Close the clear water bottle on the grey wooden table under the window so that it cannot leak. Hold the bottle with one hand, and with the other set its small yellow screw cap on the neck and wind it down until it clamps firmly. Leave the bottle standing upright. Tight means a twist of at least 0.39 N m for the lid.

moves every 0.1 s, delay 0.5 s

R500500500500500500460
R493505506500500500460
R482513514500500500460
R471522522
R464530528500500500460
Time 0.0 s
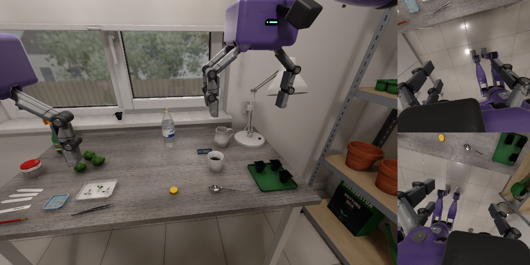C529 R525527325500600500599500512128e598490290 L440538295500600500599500512128e376501245

R463536529501499500460e468508523
R465540528501499500464e469510521
R467542526e470514520
R468545525e471519520
R470547524e472520518
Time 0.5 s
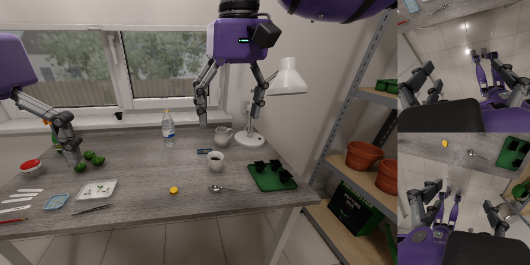C529 R514536334500600499599500512087e588492298 L440538295500600500599500512128e377501245

R472548522e472522517
R474550520501499501500e475524515
R476552519e477526513
R478553517e476527512
R480555516
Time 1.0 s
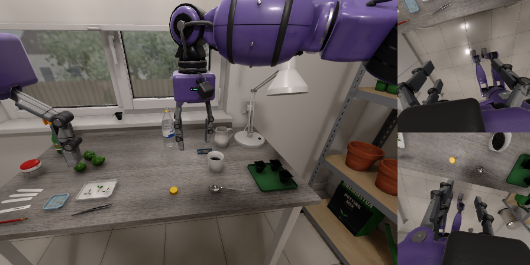C529 R496560348501600499599499513051e571500310 L440538295500600500599500512128e376501245

R484551513
R488545509
R492535507501499501500
R495527504
R497516502
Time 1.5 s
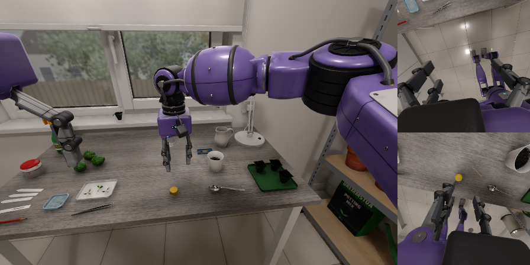C529 R483588358501600499599499514051e556515317 L440538295500600500599500512128e377501245

R499506501
hold
hold
R500501500
R500506500
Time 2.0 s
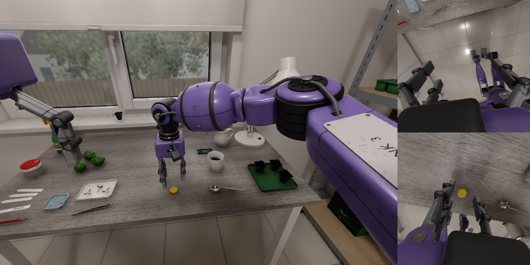C529 R479606361500600499599500515051e550526319 L440538295500600500599500512128e376501245

R499512500
R499518500
R500520500
R500517500e496506501
R500512500
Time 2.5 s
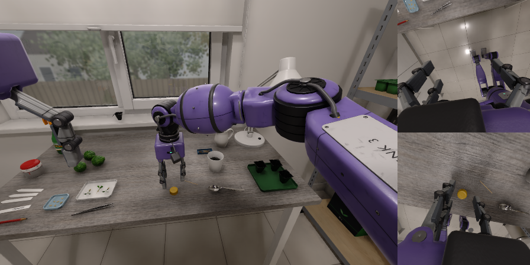C529 R479607361500600500599500515051e550527320 L440538295500600500599500512128e376501245

R500505500
R500502500
hold
hold
R500500500500500500469
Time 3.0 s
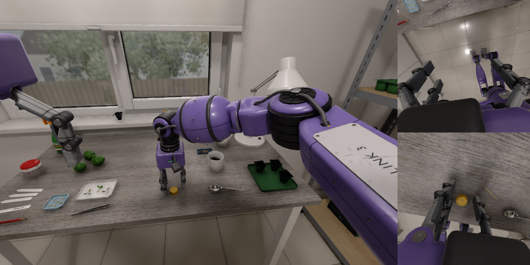C529 R479616361500600500599500515051e548531320 L440538295500600500599500512128e376501245

hold
hold
hold
hold
hold
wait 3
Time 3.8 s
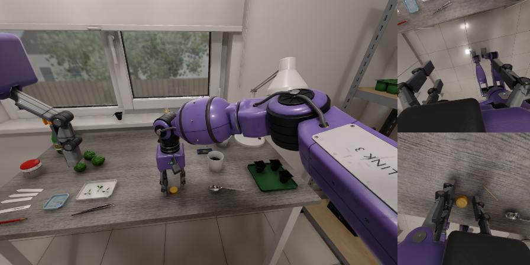C529 R479617361500600500599500515034e548531320 L440538295500600500599500512128e376501245

hold
R500484500 L492506513504504500500
R500467500 L485513529508508499500
R499454501 L483518541510510499500
R499449501 L485521550512511499500
R499445503 L490523555514511498500e498508503
R499445503500499500500 L495524556514510498500e500505506
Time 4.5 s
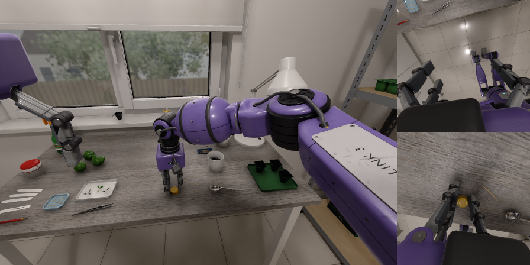C529 R479614361500600500599500515029e549530320 L439539297500600503600500510128e376502244

R498445503 L500523556515509498500
R498445505500499499500e490475493 L504522556515509497500
R497445506e485476493 L507522556514508496500
R496447507e483477492 L510522556514506496500
R496453508 L513522555515505497500
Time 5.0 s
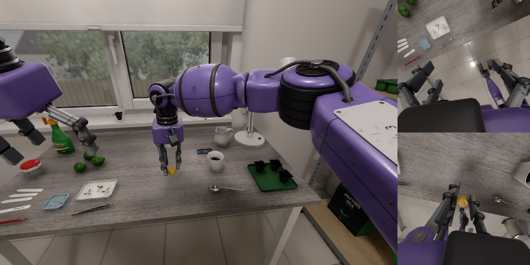C529 R478586362499600500599501515029e550516318 L432551324506597523599497489128e375506247

R496462509500499500500 L515522555515504496500
R495474510 L516521555515503496500
R495484511 L517521555514502496500e513514528
R497493507 L519521554514501496500e516512529
L520521553515500496500
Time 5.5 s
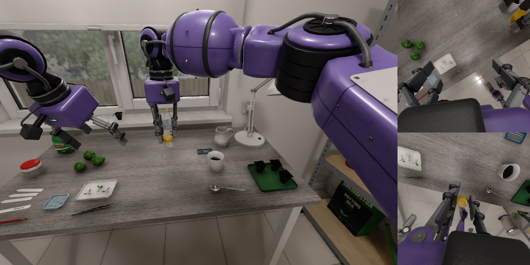C529 R477557365500600500599500516029e543504314 L437563354516588544596495474128e378511258

L521520553515499497500
L521521553514498497500
L521521553514497497500
L520521552514496497500
L518518546515495497500
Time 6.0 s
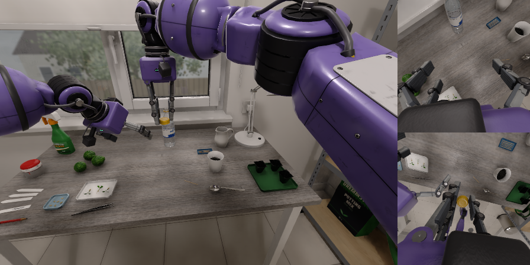C529 R475549369500600500599500517029e535502312 L446575384524573564595496469128e386519274

L514515539515494498500
L509512529512494499500
L506509521510495499500
L503504511506496499500
hold
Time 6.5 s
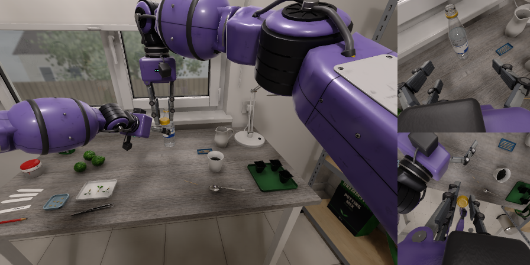C529 R475549369500600500599500517029e535502312 L456586411523554581596498474128e401534290

L501498501
L501501500
L501502502500500500474
L501505509
L502509518
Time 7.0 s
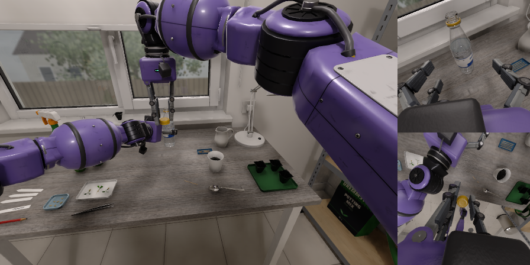C529 R475549369500600500599500517029e535502312 L459590421517543589598500481128e407547294

L504513526
L505515530
L506514528
L505512523500500500500
L504509517
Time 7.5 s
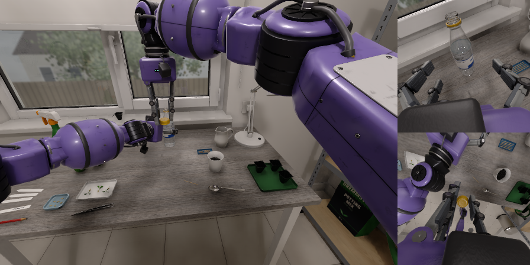C529 R475549369500600500599500517029e535502312 L460592425517543589598500481128e411548297

L502504513e530497509
L501499508501499500500e518496505
Le506498502
hold
hold
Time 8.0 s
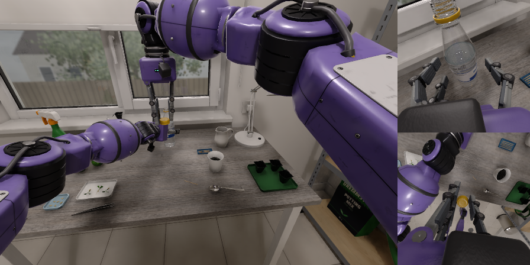C529 R475549369500600500599500517029e535502312 L462599438518543588598499480102e431549305

L500501501500500500460
L500501500500500500460
L500500500500500500460
hold
hold
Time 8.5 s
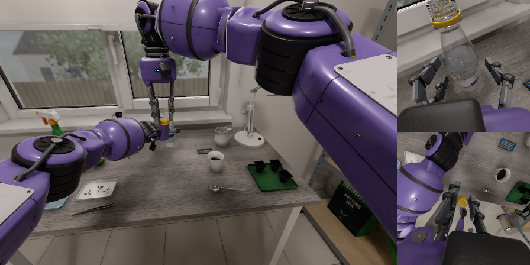C529 R475549369500600500599500517029e535502312 L463599440518542589598500481102e436548306

L500500500500500500460
L500500500500500500465
hold
L500500500
hold
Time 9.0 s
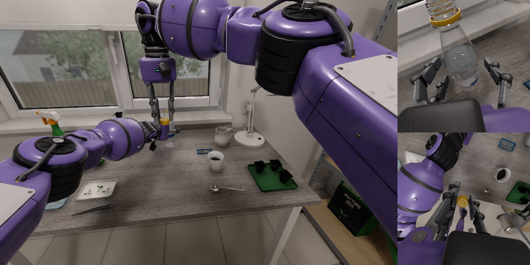C529 R475549369500600500599500517029e535502312 L463599440518542589598500481084e436549306

hold
hold
L500497497500501500500
L501493492500502500500
L503489483499504500500
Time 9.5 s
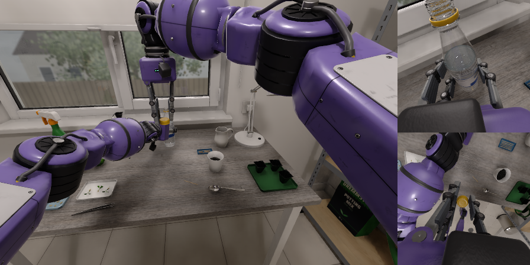C529 R475549369500600500599500517029e535502312 L463599440518542589598500481058e436548306

L505488474500506500500
L507489463501508499500
L509493455501510499500
L510496452500511500500
L511498452500511500500
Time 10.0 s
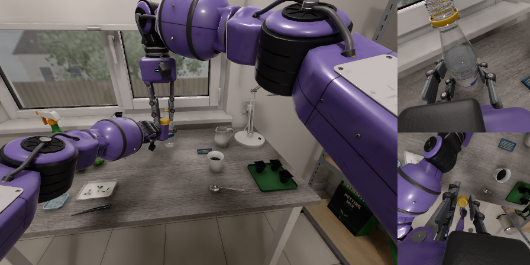C529 R475549369500600500599500517029e535502312 L463598437520543588598500478058e429547304

L511499452500511499500
L510499452500512499500
L509499453500512500500
L510499452500511500500
L511500452500511500500
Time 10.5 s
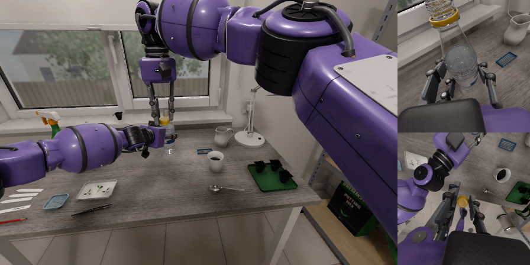C529 R475549369500600500599500517029e535502312 L468595413534542584593501462058e404547292

L510501452500511500500
L509502455499511499500
L509504459499510499500e485499482
L508506467500508500500e488507484
L505507476500506500500e492505489
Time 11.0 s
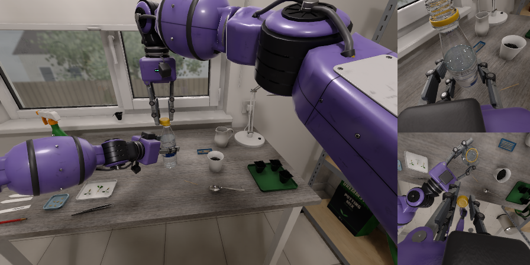C529 R475549369500600500599500517029e535502312 L472595387550542576583501445058e389545279

L503506486e496502494
L502507493
hold
L500501499
hold
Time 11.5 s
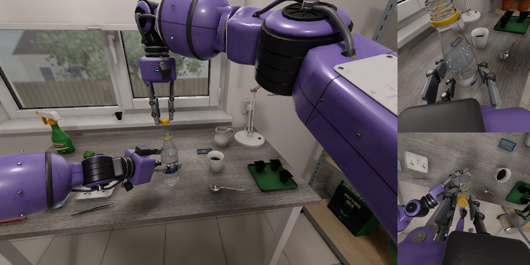C529 R475548369500600500599500517029e535502312 L476597368561542567574500433058e381545270

hold
R501508500
R502517501
R502523502
R502523501
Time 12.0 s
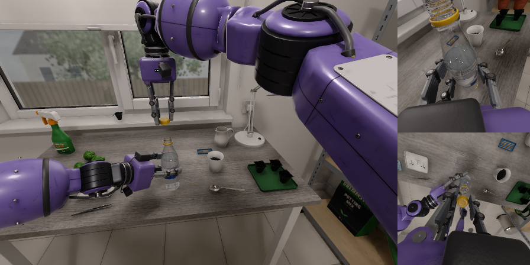C529 R475549369500600500599500517029e535502312 L477599366562542566573500432058e381547269

R501521500
R501518499
R500513499
R500509500
R500507500
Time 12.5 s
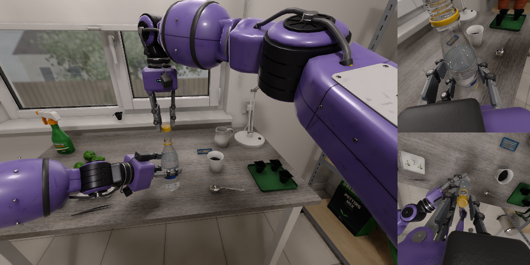C529 R476558370500600500599500517029e538506314 L477599366562543566573500432058e381547269

R500507500
R500504500
hold
hold
R502503501500516500500
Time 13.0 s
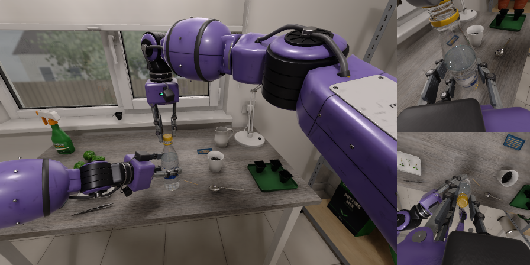C529 R476565370500600500599500517029e540509315 L477599366562543566573500432058e381547270

R504503501500532500500
R506503501500544500500e504494499
R506503499500552500500e505492499
R506503498500555499500e507492497
R505503497500555500500
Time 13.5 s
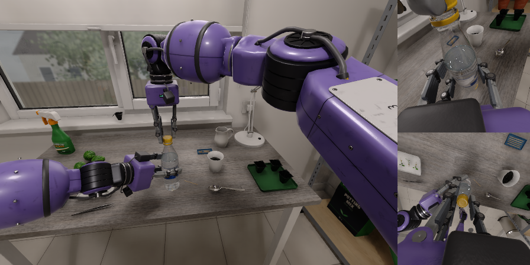C529 R476565370500600500600500508029e540509315 L477599366562542566573500432058e381547270

R504503496501556500500
R503503496501556500500
R502503496500555500500
R501503495501556500500e503489496
R500503495501556500500e502487495
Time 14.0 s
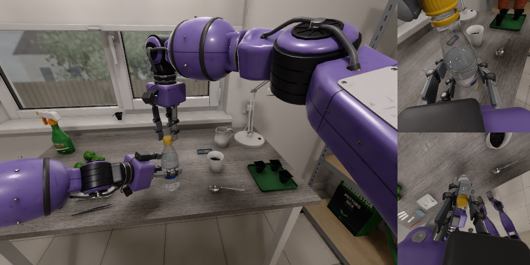C529 R479565369500600499565500424029e543506314 L477599366562543566573500432058e381546270

R498503495501556500500
R497503497501556500500
R496503497501556500500
R496503498501556500500
R495503499501556499500e492490494
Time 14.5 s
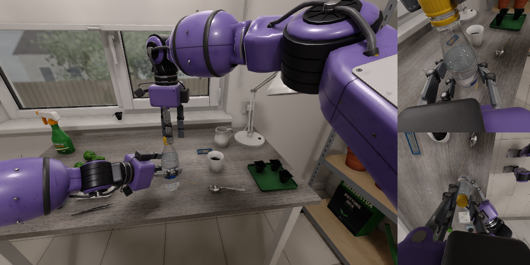C529 R480565365500600499467499406029e545500313 L477599366562543566573500432058e381546270

R495503500501555499500e488489494
R495503501501555499500e489491494
R495503503501556500500e487492495
R496503504501556500500e492499499
R496503505500553499500e494503499
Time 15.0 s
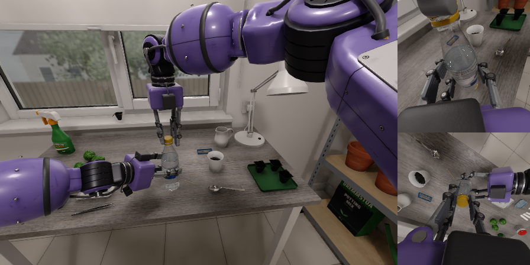C529 R477566363499600499402499482029e542496310 L477599366561543566573500432058e381546270

R497502505500549500500e493504502
R498502504501541500500e496504503
R499502504501533500500
R500502504501525500500
R500502503501518500500
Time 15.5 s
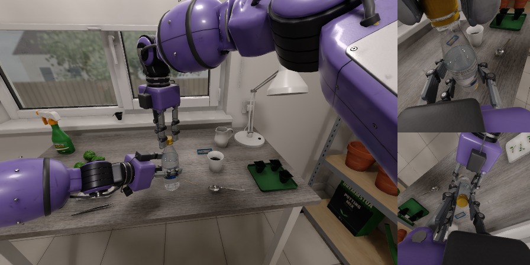C529 R474566364500600499434500575029e536494308 L477599366561543566573500432058e381547270

R500502502501511500500
hold
hold
R501502502501503500525
hold
